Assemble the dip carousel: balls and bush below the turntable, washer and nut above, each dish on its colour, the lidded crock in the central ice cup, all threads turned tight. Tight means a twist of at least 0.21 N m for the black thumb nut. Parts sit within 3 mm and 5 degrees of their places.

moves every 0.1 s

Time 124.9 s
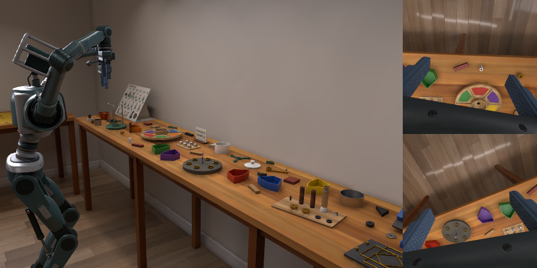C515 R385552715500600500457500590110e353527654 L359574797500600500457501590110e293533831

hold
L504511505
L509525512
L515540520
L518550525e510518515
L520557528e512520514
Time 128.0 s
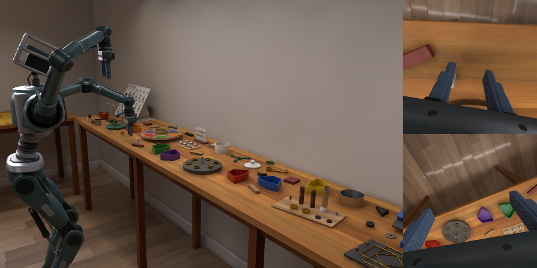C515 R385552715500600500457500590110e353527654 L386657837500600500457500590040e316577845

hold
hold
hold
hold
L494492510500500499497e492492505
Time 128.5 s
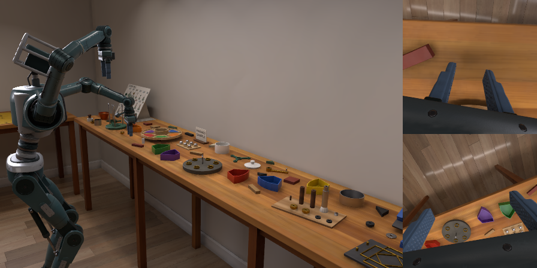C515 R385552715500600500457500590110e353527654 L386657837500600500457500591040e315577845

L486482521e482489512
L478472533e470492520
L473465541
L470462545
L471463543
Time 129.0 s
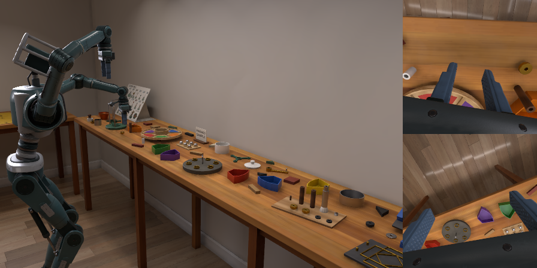C515 R385552715500600500457500590110e353527654 L372640857501600500457500590037e299571854

L477470534
L484479524
L491490513
hold
hold
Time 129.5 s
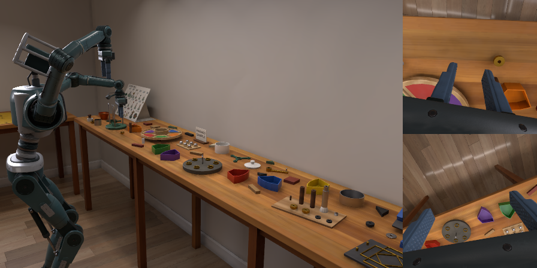C515 R385552715500600500457500590110e353527654 L366633865501600500457500590037e291570857

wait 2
L500500500
B501499500
B503496501
B506493502
B509489503
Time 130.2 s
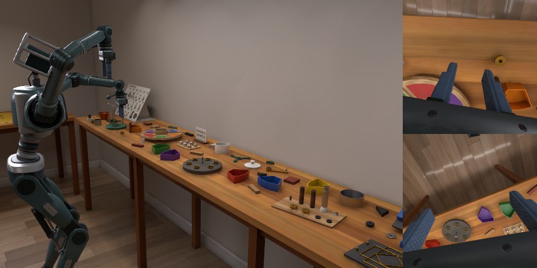C515 R386552715500600500457500590110e355527653 L367633865501600500457500590037e292570856

B511487503
B513484503
B515481504
B518479505
B520477506
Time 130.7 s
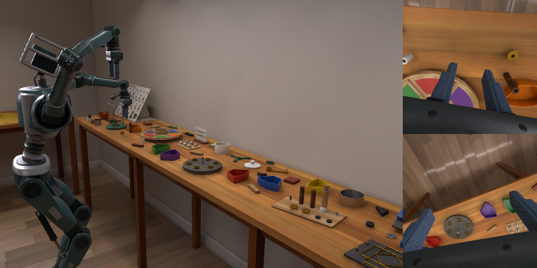C515 R397552711500600500455500590110e367527649 L376633861501600500456500590037e301570851

B522474506
B523471507
B525469507
B527468508
B528467508
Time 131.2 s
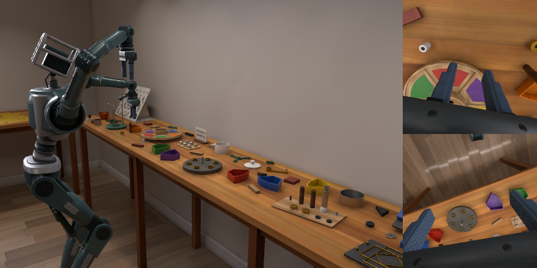C515 R416552706500600500453500588110e387527643 L390633855501600500454500589037e316570843

B529465509
B531463509
B532462509
B532461509
B533461509
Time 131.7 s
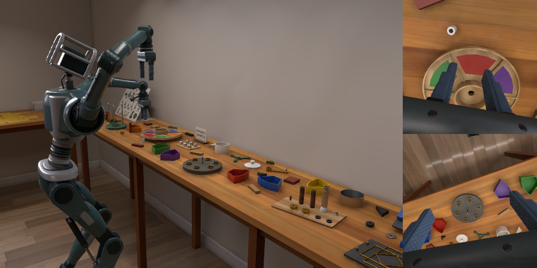C515 R440552700500600500450500587110e413527636 L410633848501600500451500587037e336570834

B533460510
B533460510
B533460510
B534460509
B533460509
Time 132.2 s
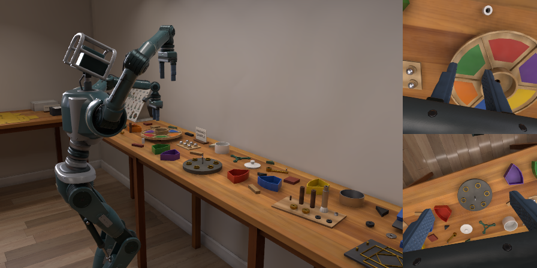C515 R466552694500600500447500585110e442527630 L431633841501600500448500585037e357570824

B532461509
B532462509
B531463509
B530464509
B529466509
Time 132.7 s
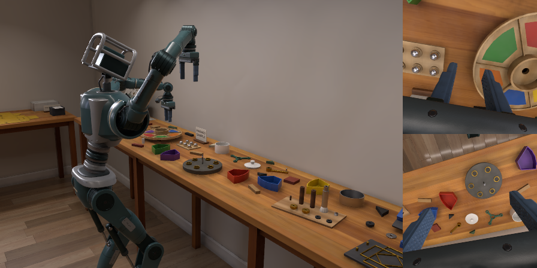C515 R489552690500600500445500583110e469527624 L449633836501600500445500584037e378570816

B527468508
B525469507
B524471507
B522473506
B520476506
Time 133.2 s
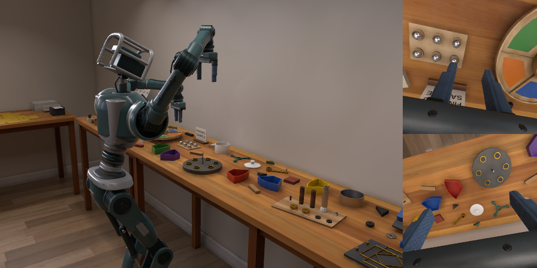C515 R511552686500600500442500582110e490527620 L467633831500600500442500582037e394570810

B518478505
B516481505
B514484504
B511486503
B509489502
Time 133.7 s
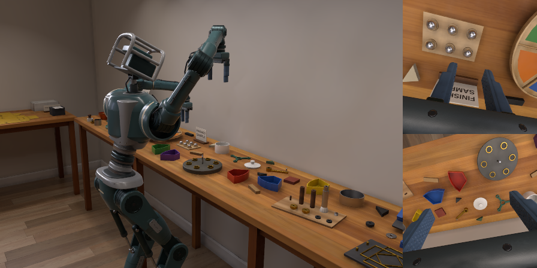C515 R523552685500600500441500581110e504527619 L477633829501600500441500581037e405570806

B506492502
B504495501
hold
hold
hold
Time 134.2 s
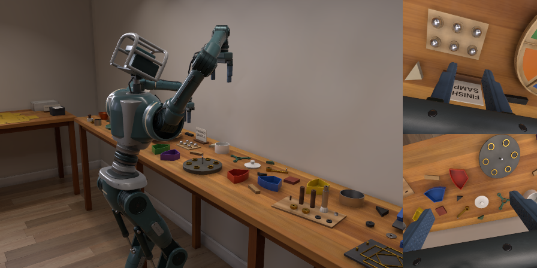C515 R526552684500600500441500580110e507527618 L479633828501600500441500581037e407570805

hold
hold
L501511502
L501523504
L502534506
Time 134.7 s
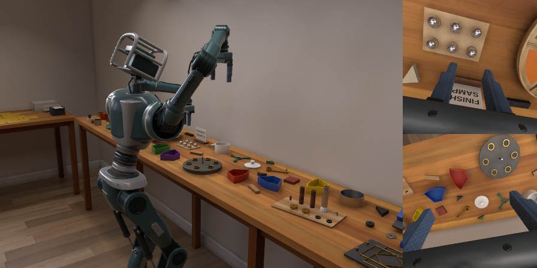C515 R526552684500600500441500580110e507527618 L479639829501600500441500581037e408572806

L503539506
L502539505500500501500
L501536503e510512500
L501532502
L500528501
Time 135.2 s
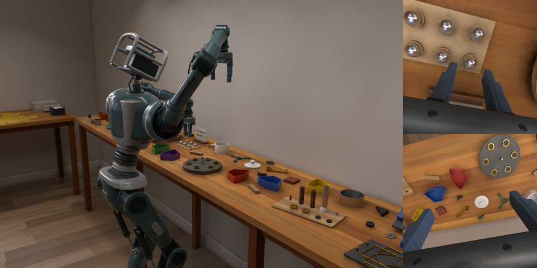C515 R526552684500600500441500580110e507527618 L480658831499600500441500581037e413579806

L500524500
L500520500
L501512500
hold
hold
L500499500500500500463
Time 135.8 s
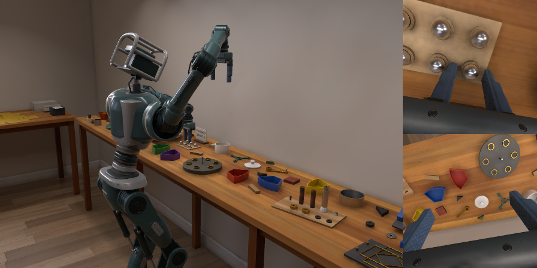C515 R526552684500600500441500580110e507527618 L480665831500600500441500581037e414584806

hold
hold
hold
hold
hold
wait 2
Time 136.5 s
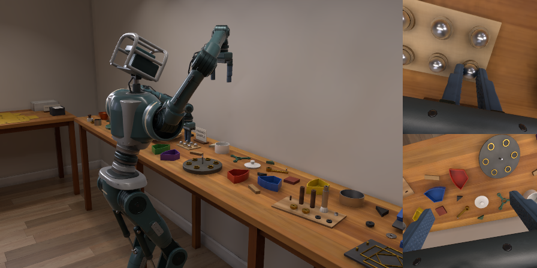C515 R526552684500600500441500580110e507527618 L480665831500600500441500581020e414584806

L500487500
L500473499
L500459496e491479499
L500453491500500500500e491475498
L502453479
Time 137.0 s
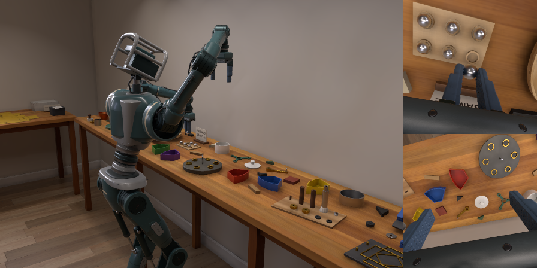C515 R526552684500600500441500580110e507527618 L481647828500600500441500581020e411576806

L504460465
L506475450
L507490440
L507503435e508491496
L508509433e515490494
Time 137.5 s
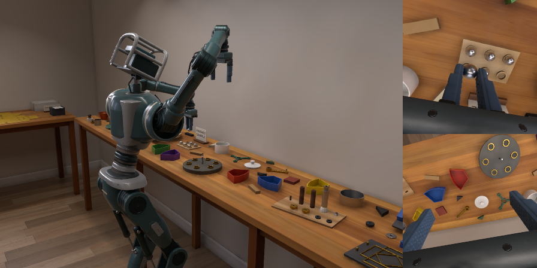C515 R526552684500600500441500580110e507527618 L484639803500600501441499581020e410569804

L507512432e521493493
L507512433e526495491
L508512433e531495488
L508511433499500499500e535496485
L508511433e539497481
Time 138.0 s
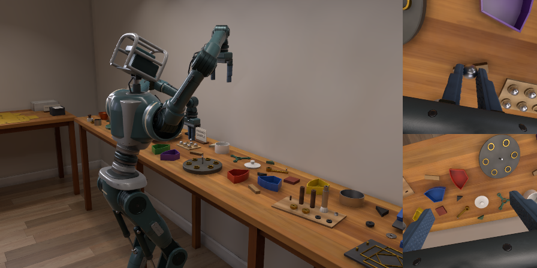C515 R526552684500600500441500580110e507527618 L490646763500600500441500581020e426565799

L508511434e542497476
L507511436
L507510440
L505509454
L504508469
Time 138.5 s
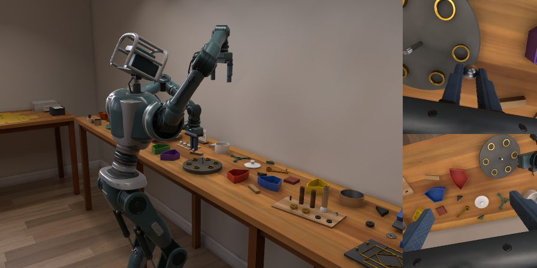C515 R526552684500600500441500580110e507527618 L494651734500600500441500581020e447565786

L502505484
hold
hold
hold
hold
L501511500501500500500
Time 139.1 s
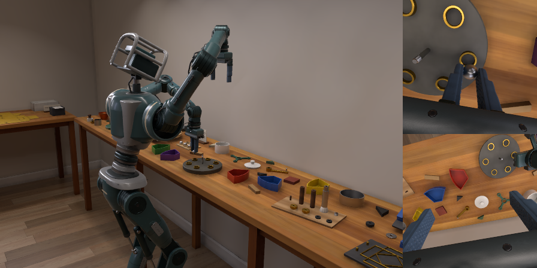C515 R526552684500600500441500580110e507527618 L494652731500600499441501581020e449566784

L502522499
L502525499
L501520500e507509495
L500512500
L501504500500500500514
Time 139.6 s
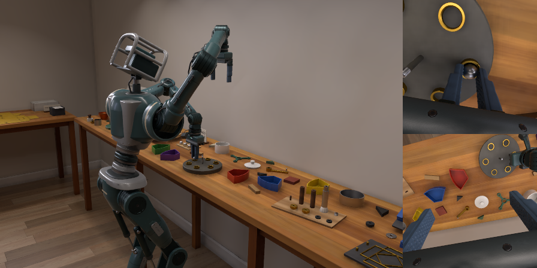C515 R526552684500600500441500580110e507527618 L495661731500600500441500581020e453571782

hold
hold
L500501500
hold
hold
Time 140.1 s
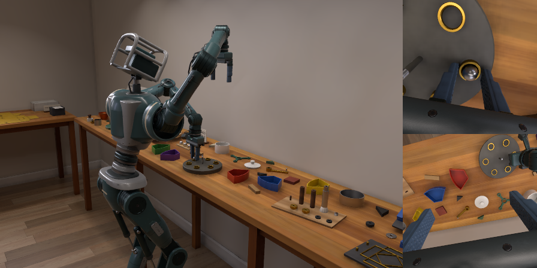C515 R526552684500600500441500580110e507527618 L495662731500600500441500581034e453571782

hold
L500487500500500500504
L500475503
L497468516
L492471531
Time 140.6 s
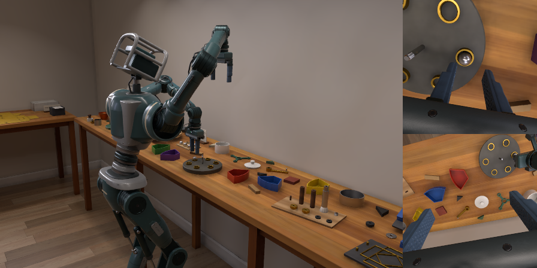C515 R526552684500600500441500580110e507527618 L494652735500600500441500581038e449567785

L488483547e464490527
L486497558
L485503563
L485505564
L485505564e458507521
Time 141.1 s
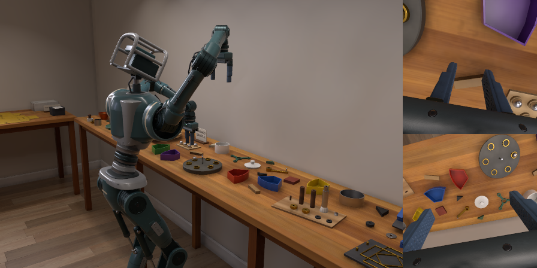C515 R526552684500600500441500580110e507527618 L486651766500600500441501581038e427567799

L485505563e461506516
L486504563e464508513
L486504563e467510511
L485504564e469517510
L485504564e473518508
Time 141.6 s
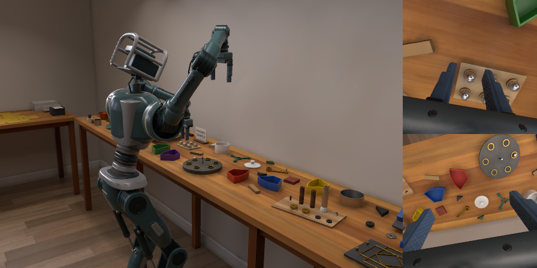C515 R526552684500600500441500580110e507527618 L477653800500600500441500581038e407573806

L486504561
L487504556
L490504543
L493502531
L497500516
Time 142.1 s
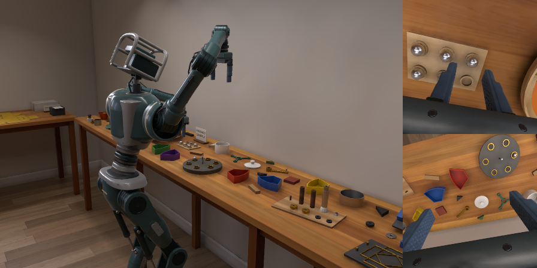C515 R526552684500600500441500580110e507527618 L471655823500600500441500581038e400578808

L499500505
hold
hold
L501512500
L501524501500500501500
L501529501e509508500
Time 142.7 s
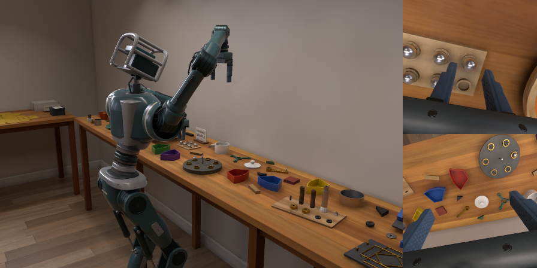C515 R526552684500600500441500580110e507527618 L470659824500600500441500581038e401581808

L501524500e508506500
L500514500
L500505500
hold
L500500499500500500462
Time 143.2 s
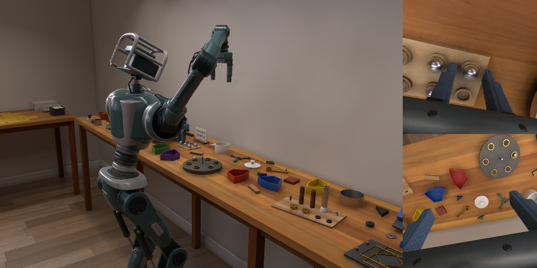C515 R526552684500600500441500580110e507527618 L471666824499600500441499581038e403582808

hold
hold
hold
hold
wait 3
L500487500
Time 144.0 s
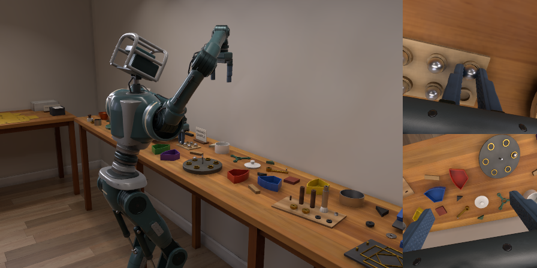C515 R526552684500600500441500580110e507527618 L471666824499600500441499581020e403582808

L501473498
L506464487
L512466472
L520478455500500500500e514484496
L524493442e524488495
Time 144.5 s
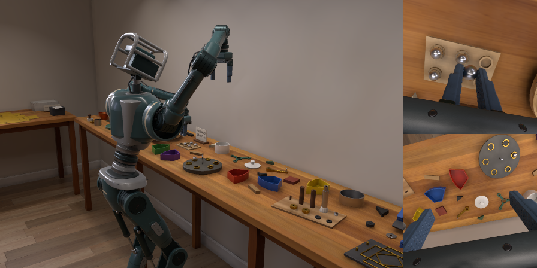C515 R526552684500600500441500580110e507527618 L476652813500600500441499581020e404576807

L526501436e530493494
L527502436e536493491
L527501437
L527501437
L526501437e542497482
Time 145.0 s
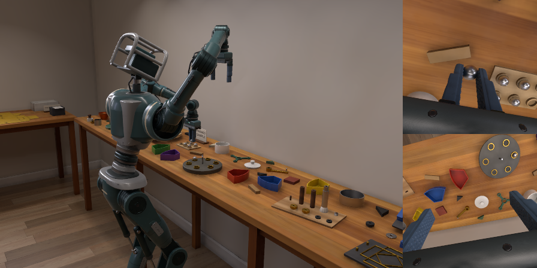C515 R526552684500600500441500580110e507527618 L489652783499600500441499581020e424573802

L527501437e544495477
L527501436500500499500e546497472
L527501437e544500469
L526501440e542502466
L524501445e537502465
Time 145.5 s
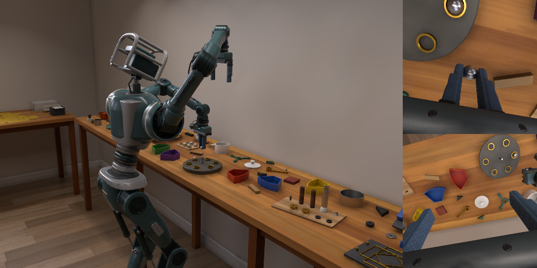C515 R526552684500600500441500580110e507527618 L505653750500600501441499581020e448572787

L519501455499500499500
L514500468
L507500485
L502500496
L500500500
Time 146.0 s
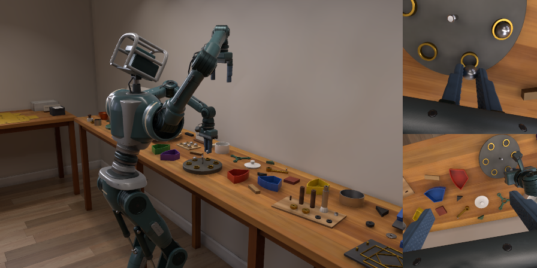C515 R526552684500600500441500580110e507527618 L513653732500600500441500580020e457573778

hold
L500501500
L500509500
L501518500500500501500
L501521500
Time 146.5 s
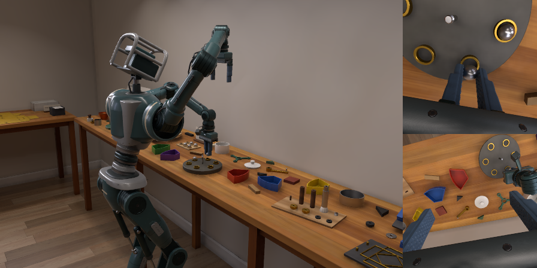C515 R526552684500600500441500580110e507527618 L513658732499600500441500581020e458576777

L500518500
L499511500
L500504501500500500514
hold
L500500500
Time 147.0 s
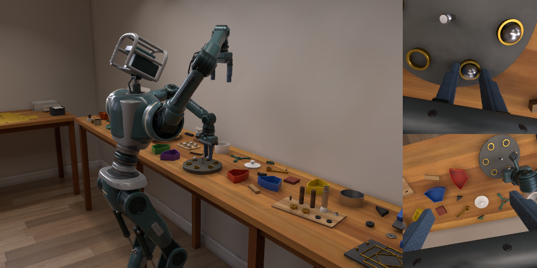C515 R526552684500600500441500580110e507527618 L513662733499600500441500580034e459579777

hold
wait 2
L500487500500500500506
L497473502e494481503
L486467514
L473471527501499500500
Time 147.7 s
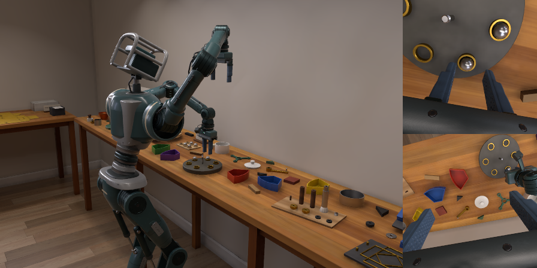C515 R526552684500600500441500580110e507527618 L510653734500600500441500581040e456572780

L461484539500498500500
L454496546500497500500e451490540
L451502549e445493538
L450502549500498500500e441497534
L450502549500498500500e437502530
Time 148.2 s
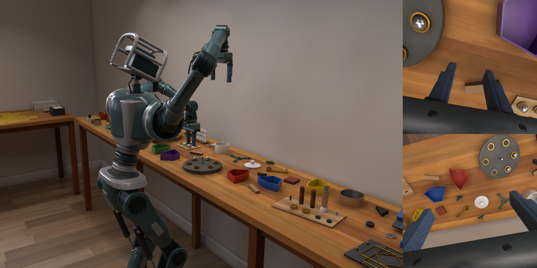C515 R526552684500600500441500580110e507527618 L486649757501600500438500578040e429567799

L450503550500497501500e433505525
L450503549500497501500e432510518
L451503549e426518514
L451503550501498501500e426525507
L450503550501497501500e426528499
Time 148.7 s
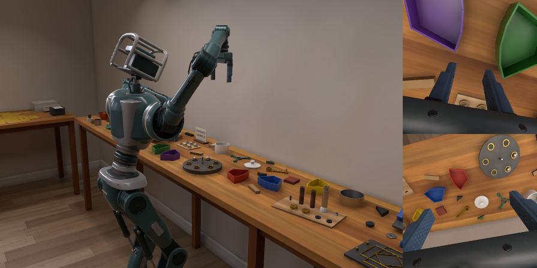C515 R526552684500600500441500580110e507527618 L459650783501600500434501575040e390575807

L450502550e429530491
L450502551500498501500
L450503551500497501500
L450503551501497501500
L450503551501498501500
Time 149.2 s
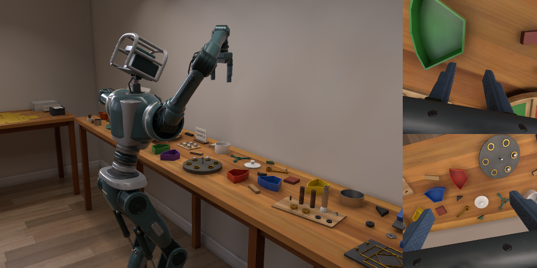C515 R526552684500600500441500580110e507527618 L432652808501600500431501572040e357589797

L450503551501498501500
L451503549501498501500
L454502546500498501500e483513485
L463501538500498501500e490509491
L474501527
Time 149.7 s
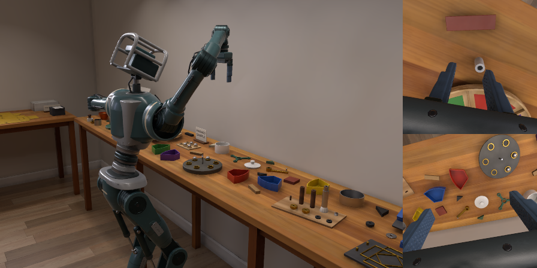C515 R526552684500600500441500580110e507527618 L408653831501600500428501570040e346596788

L486501515501499501500
hold
hold
hold
L505508500
